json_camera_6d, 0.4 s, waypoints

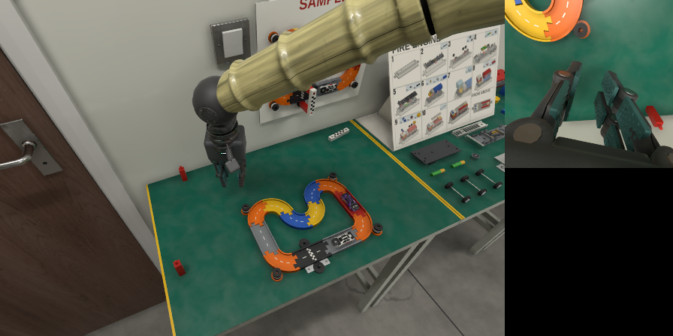R -48 17 677, 7 60 80, -100 1 8, 29. Base. Camera 583, -5 -69 -72
{"arm": {"position": [-0.048, 0.017, 0.677], "rotation": [-0.036, 0.800, -0.599, -0.997, 0.012, 0.076], "gripper": 0.029}, "base": [0.000, 0.000, 0.000]}

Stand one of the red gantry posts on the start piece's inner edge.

{"arm": {"position": [-0.194, -0.007, 0.725], "rotation": [0.257, 0.798, -0.544, -0.966, 0.217, -0.138], "gripper": 0.029}, "base": [0.000, 0.000, 0.000]}
